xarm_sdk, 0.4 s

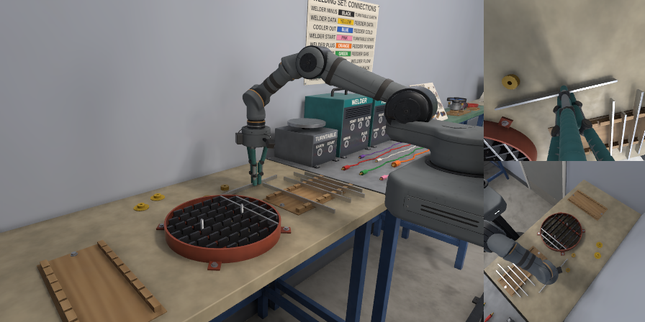R 672 45 20, 0 0 -100, 52 -85 0, 11. Base. Camera -124 810 440, 72 -63 -30, -66 -75 -1
arm.set_servo_cartesian([671.9, 44.7, 20.3, 179.9, 0.0, 31.3])
arm.set_gripper_position(70)
base.move(0.0, 0.0, 0.0)

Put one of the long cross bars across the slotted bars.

arm.set_servo_cartesian([666.8, 50.0, 79.5, 179.9, -0.1, 30.3])
arm.set_gripper_position(0)
base.move(0.0, 0.1, 0.0)
